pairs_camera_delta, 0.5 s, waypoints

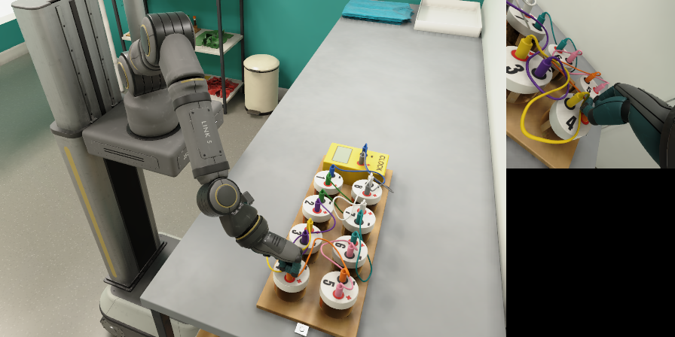R 69 207 771, 15 80 58, 91 12 -39, 0, tips 29 55 86, 17 36 53, 4 35 53. Base. Camera 730, -1 -78 -63

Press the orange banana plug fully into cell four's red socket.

position x=-2 y=-4 z=-2 rotation rx=+0.4 ry=-0.4 rz=+0.4 thumb thumb_x=-1 thumb_y=+0 thumb_z=-1 index index_x=+1 index_y=+0 index_z=+1 middle middle_x=+1 middle_y=-2 middle_z=+1 | base forward=+0 left=+0 turn_left=+0.0
